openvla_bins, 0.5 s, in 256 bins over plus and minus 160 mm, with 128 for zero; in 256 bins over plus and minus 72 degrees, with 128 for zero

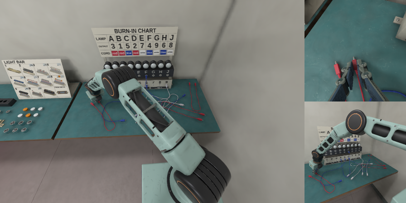R -429 -13 901, -33 28 90, 73 -52 43, 11. Camera 708, 0 -64 -77

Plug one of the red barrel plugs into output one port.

137 104 104 128 133 133 10
